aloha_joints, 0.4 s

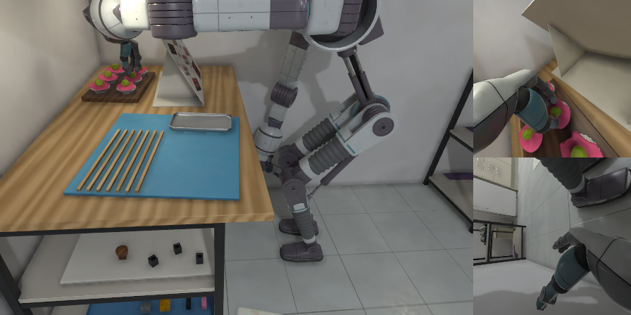R joints 37 16 -65 23 60 -84 -54, 6 -357 232, -80 -60 1, -47 62 -62, 119, tips 21 -14 152, 30 130 154, 6 130 155. L joints 122 27 -98 76 124 -60 -59, 808 -20 902, 0 -1 -100, 12 99 -1, 31, tips 22 -33 153, 33 -83 155, 9 -85 154. Torso joints 381. Base. Camera 333 1229 1306, 2 -84 -54, -100 -5 3
[2.124, 0.471, -1.717, 1.318, 2.168, -1.039, -1.032, 0.26, 0.022, -0.033, 0.153, 0.033, -0.083, 0.155, 0.009, -0.085, 0.154, 0.643, 0.282, -1.142, 0.405, 1.042, -1.464, -0.942, 1.00, 0.021, -0.014, 0.152, 0.030, 0.130, 0.154, 0.006, 0.130, 0.155, 0.381, 0.000, 0.000, 0.000]

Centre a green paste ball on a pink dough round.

[2.122, 0.465, -1.740, 1.310, 2.184, -1.023, -1.050, 0.24, 0.022, -0.033, 0.153, 0.033, -0.082, 0.155, 0.009, -0.084, 0.154, 0.639, 0.288, -1.134, 0.419, 1.035, -1.469, -0.936, 1.00, 0.021, -0.014, 0.152, 0.030, 0.130, 0.154, 0.006, 0.130, 0.155, 0.380, 0.000, 0.000, 0.000]
